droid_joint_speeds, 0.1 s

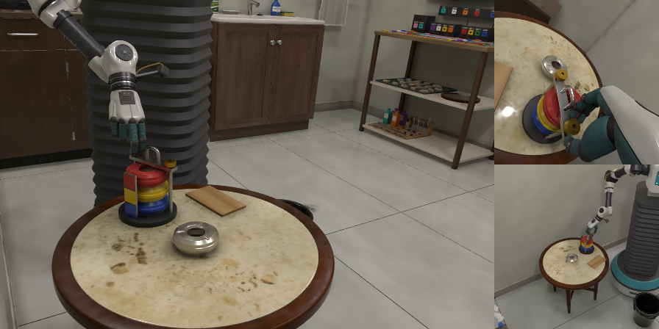R joints -50 35 99 -24 -42 103, 136 -473 657, 0 0 -100, 56 -83 0, 27, tips 15 26 124, 24 67 125, 7 68 125, -10 40 66, -21 39 60. Torso joints 346. Base. Camera 582 -1371 1030, -17 91 -38, 98 21 6

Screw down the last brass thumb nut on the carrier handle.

[0.01, -0.01, 0.00, 0.01, -0.01, -0.02, 0.72, 0.000, 0.000, 0.000, 0.000, 0.000, 0.000, 0.000, 0.000, 0.000, 0.000, 0.000, 0.000, 0.000, 0.000, 0.000, 0.000, 0.000, 0.000, 0.00]
